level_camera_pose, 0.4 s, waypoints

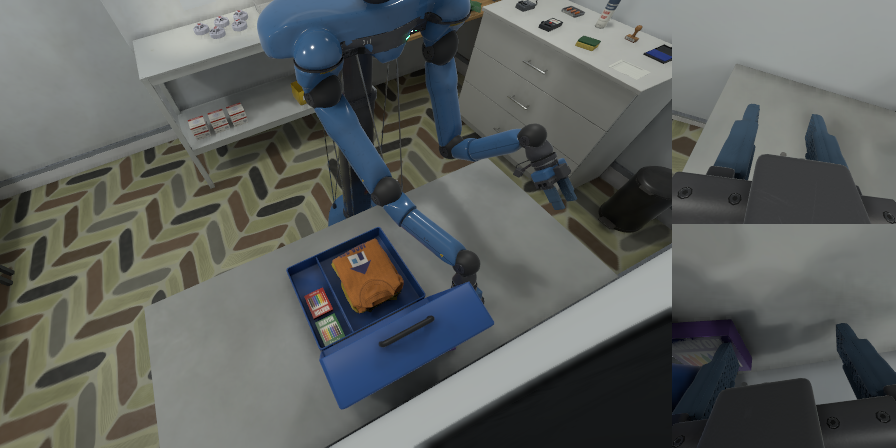R 325 1012 282, 8 88 -48, 96 7 27, 94. L 640 795 574, 45 57 -69, -84 0 -55, 46. Base. Camera 1823, -6 83 55, 100 8 0
R581753321508588452596507527094 L660699394545557431416500445046 B500500500

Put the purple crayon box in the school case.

R583754324508588453596506527094
